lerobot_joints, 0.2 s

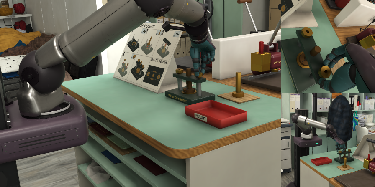R joints 41 60 78 90 -58 43 -2, 612 118 114, -2 -1 -100, 72 69 -2, 32, tips 16 23 124, 23 70 126, 6 70 126, -10 41 62, -21 40 56. Torso joints 621. Camera -53 -908 382, 38 89 -27, 91 -41 -7
{"j1.pos": 41.2, "j2.pos": 60.3, "j3.pos": 77.5, "j4.pos": 89.9, "j5.pos": -58.4, "j6.pos": 43.4, "j7.pos": -2.3, "grip.pos": 33, "thumb_x.pos": 15.6, "thumb_y.pos": 23.4, "thumb_z.pos": 124.4, "index_x.pos": 23.5, "index_y.pos": 70.0, "index_z.pos": 125.6, "middle_x.pos": 6.1, "middle_y.pos": 70.3, "middle_z.pos": 125.8, "ring_x.pos": -9.7, "ring_y.pos": 40.5, "ring_z.pos": 62.4, "little_x.pos": -21.4, "little_y.pos": 39.7, "little_z.pos": 56.0, "t1.pos": 620.6}

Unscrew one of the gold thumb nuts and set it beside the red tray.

{"j1.pos": 31.8, "j2.pos": 42.9, "j3.pos": 59.7, "j4.pos": 96.8, "j5.pos": -68.4, "j6.pos": 34.4, "j7.pos": 45.7, "grip.pos": 33, "thumb_x.pos": 15.4, "thumb_y.pos": 23.5, "thumb_z.pos": 124.4, "index_x.pos": 23.4, "index_y.pos": 69.9, "index_z.pos": 125.6, "middle_x.pos": 6.1, "middle_y.pos": 70.0, "middle_z.pos": 125.9, "ring_x.pos": -9.7, "ring_y.pos": 40.4, "ring_z.pos": 64.0, "little_x.pos": -21.5, "little_y.pos": 39.6, "little_z.pos": 57.9, "t1.pos": 620.7}
